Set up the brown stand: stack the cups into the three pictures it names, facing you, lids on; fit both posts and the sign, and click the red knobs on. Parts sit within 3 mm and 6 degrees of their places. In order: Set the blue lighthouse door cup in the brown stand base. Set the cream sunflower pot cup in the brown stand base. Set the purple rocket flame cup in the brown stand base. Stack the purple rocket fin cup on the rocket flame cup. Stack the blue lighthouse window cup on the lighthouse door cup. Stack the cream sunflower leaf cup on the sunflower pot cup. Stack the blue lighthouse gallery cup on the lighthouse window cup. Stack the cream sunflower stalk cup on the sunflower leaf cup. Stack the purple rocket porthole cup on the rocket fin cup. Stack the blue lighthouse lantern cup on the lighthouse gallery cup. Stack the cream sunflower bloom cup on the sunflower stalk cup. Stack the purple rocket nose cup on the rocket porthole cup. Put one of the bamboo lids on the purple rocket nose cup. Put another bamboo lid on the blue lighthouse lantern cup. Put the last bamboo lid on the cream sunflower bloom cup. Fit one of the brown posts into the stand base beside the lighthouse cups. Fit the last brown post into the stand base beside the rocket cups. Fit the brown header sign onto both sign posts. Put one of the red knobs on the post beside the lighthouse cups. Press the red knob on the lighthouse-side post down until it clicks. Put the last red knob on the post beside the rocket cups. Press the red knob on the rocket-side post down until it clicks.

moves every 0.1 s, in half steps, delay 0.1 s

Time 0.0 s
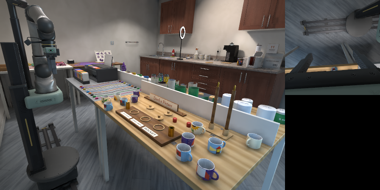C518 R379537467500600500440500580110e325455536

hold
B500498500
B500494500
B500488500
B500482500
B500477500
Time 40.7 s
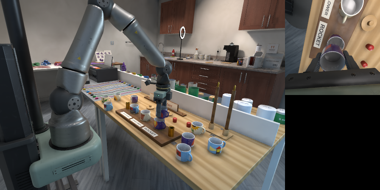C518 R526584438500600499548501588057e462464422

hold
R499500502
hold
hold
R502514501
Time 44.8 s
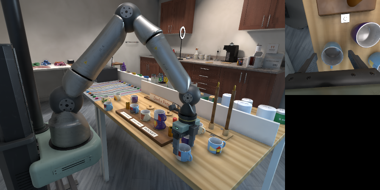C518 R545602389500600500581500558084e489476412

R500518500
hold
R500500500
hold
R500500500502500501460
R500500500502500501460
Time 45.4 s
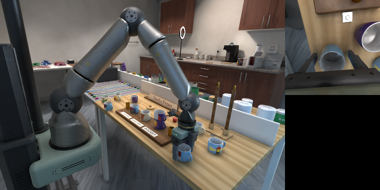C518 R545607389500600500581500559084e492479412

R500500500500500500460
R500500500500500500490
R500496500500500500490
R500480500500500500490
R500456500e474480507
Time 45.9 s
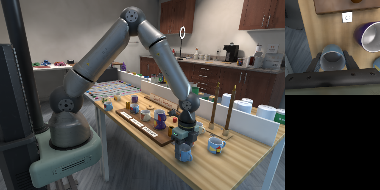C518 R545606389500600500581500559057e491478412

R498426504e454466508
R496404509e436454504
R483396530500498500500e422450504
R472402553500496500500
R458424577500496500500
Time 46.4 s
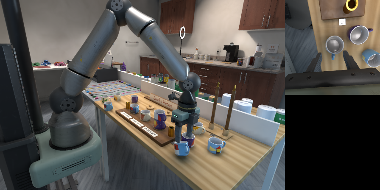C518 R544586392500600501581499559057e478468413

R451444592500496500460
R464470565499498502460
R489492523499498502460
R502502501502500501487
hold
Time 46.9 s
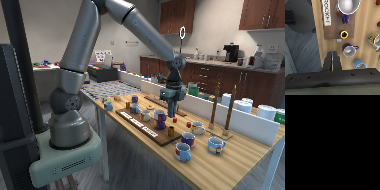C518 R535573408500600500579500561000e461461413

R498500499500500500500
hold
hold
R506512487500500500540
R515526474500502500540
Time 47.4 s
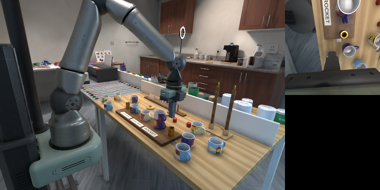C518 R534573408500600500579500561000e462461413

R527544455500502500540
R531554442500502500540
R533558438500502500525
R532554444
R524542456
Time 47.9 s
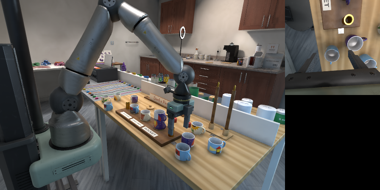C518 R541585396500600500580500560084e475467414

R515526474
R506510487
hold
R500500500
hold
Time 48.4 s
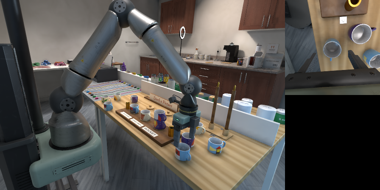C518 R545592389500600500580500560084e483471412

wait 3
R497500501
hold
R500500500
hold
hold
R499518502
R499538502500502500500
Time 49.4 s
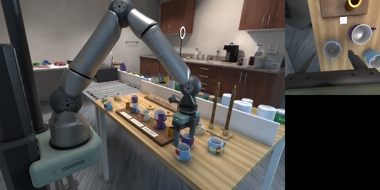C518 R545592389500600500580500560084e483472412

R499554502
R499558502
R500550500
R500536500
R500518500
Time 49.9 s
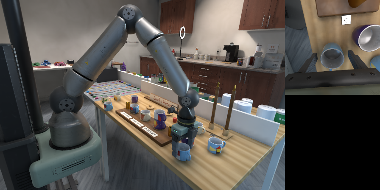C518 R545605390500600500581500559084e491477413

hold
hold
R500500500500500500460
R500500500500500500460
R500500500500500500460
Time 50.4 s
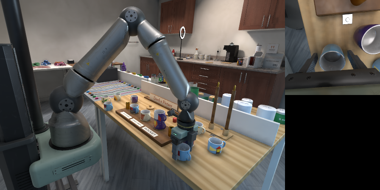C518 R545607390500600500581500559066e492478413

R500500500500500500490
R500496500500500500490
R500480500500500500490
R500456500
R498428504
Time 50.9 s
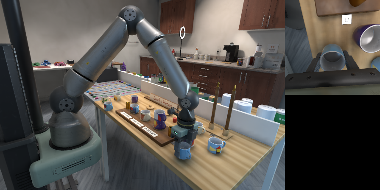C518 R545604390500600500581500559057e491477413

R496404509497498501500
R484396528
R473402551500498500500
R458422575500496500500
R450442593499494502500
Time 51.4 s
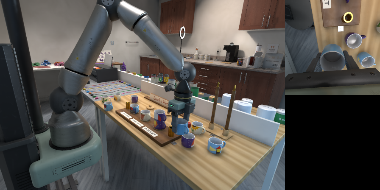C518 R540579398501600500580500561057e473466413

R445458602499494502500
R445464602502494501500
R442474605502494501500
R443484608500494500500
R442496610500494500500
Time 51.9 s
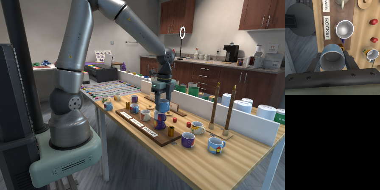C518 R525569426500600499576500565057e453458412

R442504610502494501500
R443512608502496501500
R443520608500494500500
R443526608500494500500
R443530606502494501500e488516556
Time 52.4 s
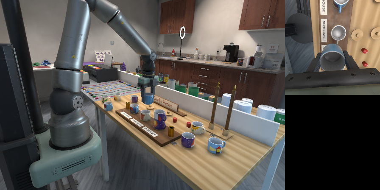C518 R507573459500600499572500569057e447459419

R444534604502494501500e488520561
R443538601500494500500
R451538592
R457534579502496501500
R469524558502496501500
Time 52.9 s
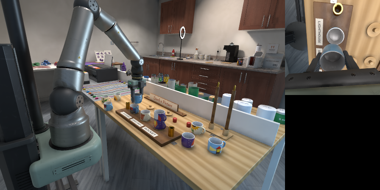C518 R494582483500600499569501572057e444464433

R481514538
R492506516
R498502504
hold
R500500500
R500502500
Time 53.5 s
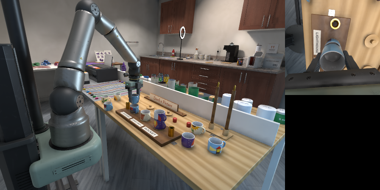C518 R490585490500600500568500573057e443467439

R500514500
R501528498
R501530498
R500522500
R500512500
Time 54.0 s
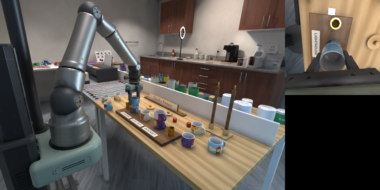C518 R490591490500600500568500573057e445469442

hold
hold
R500502500500500500528
hold
hold
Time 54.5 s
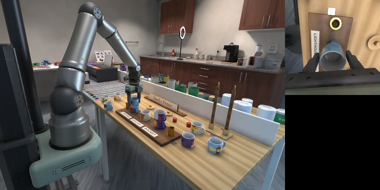C518 R490591490500600500568500573084e445469442

hold
R500496500
R500478500
R496460505500498500500
R471456528500490500500
R441466556500484500500
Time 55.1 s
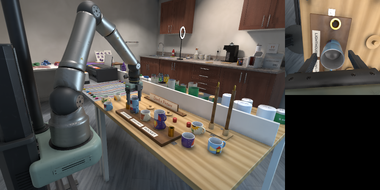C518 R490587490500600500568500574085e444468440

R421488575498478499500
R412506584498474499500
R408516588500472500500
R408518588502472501500
R408518586502474501500
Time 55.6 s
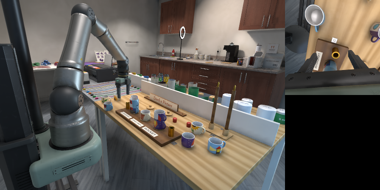C518 R469584510500600499550500586085e435471446

R410518587500474500500
R408518588500472500500
R408518586502474501500
R416516579502476501500
R427514571500478500500
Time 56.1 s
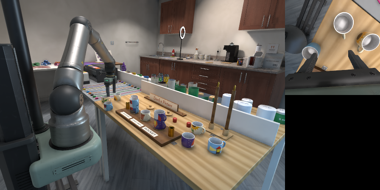C518 R443589534500600500527500596085e427482459

R447512554500484500500
R466508532502490501500
R484502514
hold
hold
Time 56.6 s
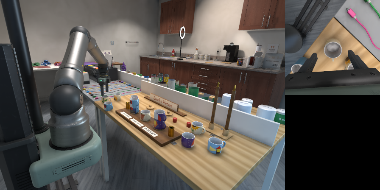C518 R430592546500600500514500599085e423490466

hold
R500518500
R499538502
R501554503
R502558501
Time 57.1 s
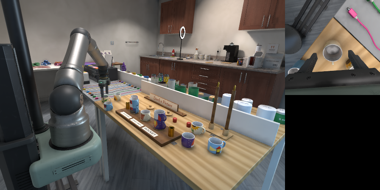C518 R430597546500600500514500599085e422492468

R500550500
R500536500
R500520500
hold
hold
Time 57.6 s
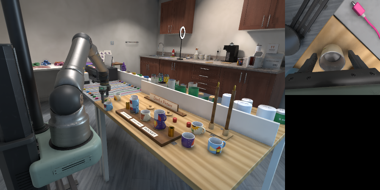C518 R430607546500600500514500599085e422498471

hold
R500498500500500500460
R500500500500500500460
R500500500500500500460
R500500500500500500490
R501488498500500500490
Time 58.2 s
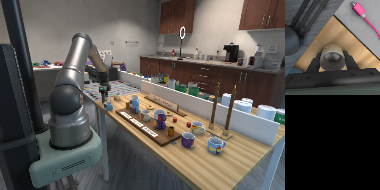C518 R430607546500600500514500599057e422498471

R501466498500500500490
R512442488500502500500
R531424468500508500500
R554420444499514502500
R571432424497518501500
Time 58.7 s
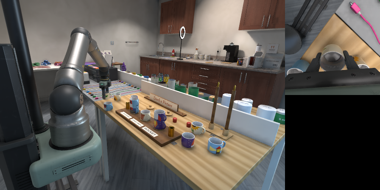C518 R433596543500600500517500599057e424490466

R583444414498522499500
R583450412500524500500
R584454410500522500500
R587458409498522499500
R588462407498524499500
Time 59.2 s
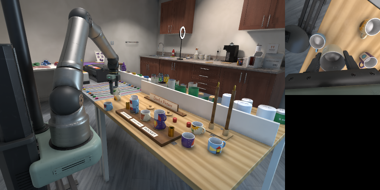C518 R455580520500600501536500593057e432472448

R588466407498524499500e518466442
R589472406498524499500e518472446
R589478405500524500500e522476451
R592482405500524500500
R591484406498524499500
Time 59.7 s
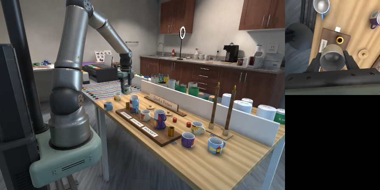C518 R480571494500600500556500583057e438462431

R591492406498524499500
R591502406500524500500
R576528417500520500500
R555560442500514500500
R531572468498508499500
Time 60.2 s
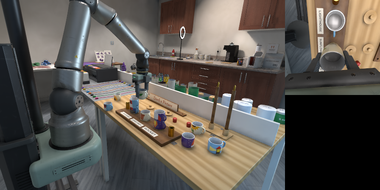C518 R505574468500600501574500567057e448462426

R512558488
R501534498
R500514500
R500502500
hold
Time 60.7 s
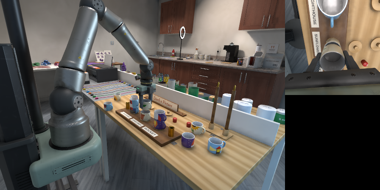C518 R508585465500600500575500566057e451464431

hold
R499514502
R496528503
R497530501
R500524500
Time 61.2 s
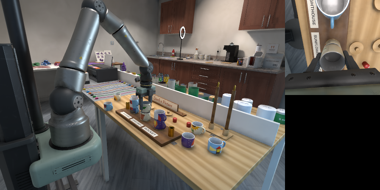C518 R507589466500600500575500566057e452465433

R500514500
R500504500
hold
hold
R498502499500502500527
hold
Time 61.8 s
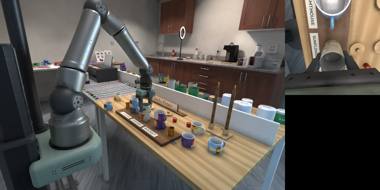C518 R507591466500600500575500566057e453467435

R500502500
hold
R500488500
R500468500
R497442501500498500500
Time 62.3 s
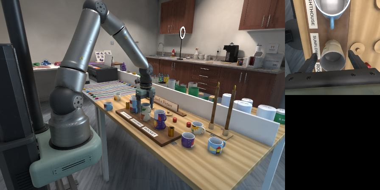C518 R507589465500600500576500565084e453466434

R493416505
R472412522500496500500
R440430544500494500500
R414462562499492502500
R402492572499490502500
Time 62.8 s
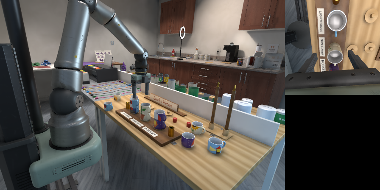C518 R498570472500600500573500568084e444460423

R399514573500488500500
R400528571500488500500
R403536570500490500500
R405542571500490500500
R406546569502490501500e466524555
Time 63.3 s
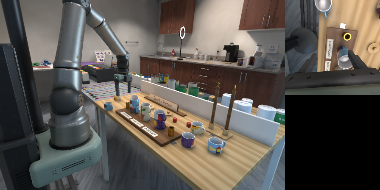C518 R471576492500600500566500575084e436461428

R407550568502490501500
R413548564500490500500
R421546557500492500500
R438538545502494501500
R456526530502494501500
